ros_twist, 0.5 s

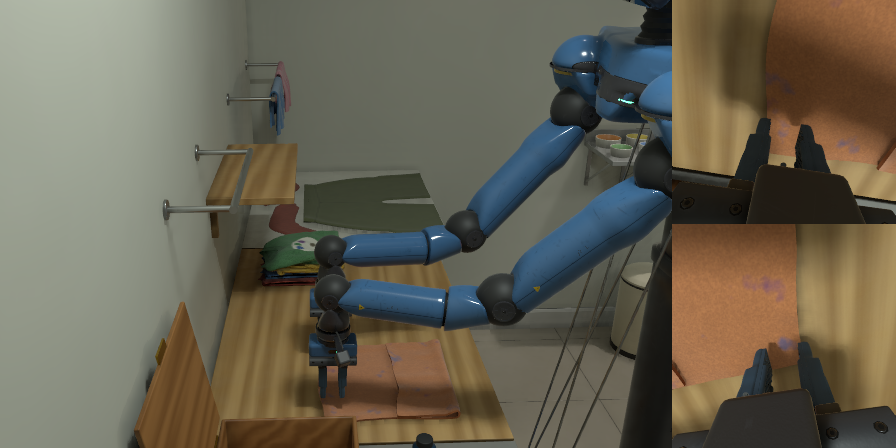R 641 -97 47, 2 0 -100, 100 0 2, 29. L 642 98 46, 2 0 -100, -100 0 -2, 28. Base. Camera 669 1278 901, -3 -92 -38, -100 4 -1

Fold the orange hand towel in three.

right_twist: {linear: {x: 0.006, y: -0.001, z: 0.000}, angular: {x: 0.00, y: 0.00, z: 0.00}}
right_gripper: {position: 0.029}
left_twist: {linear: {x: 0.006, y: 0.000, z: 0.001}, angular: {x: 0.00, y: 0.01, z: 0.00}}
left_gripper: {position: 0.028}
cmd_vel: {linear: {x: 0.000, y: 0.000}, angular: {z: 0.000}}
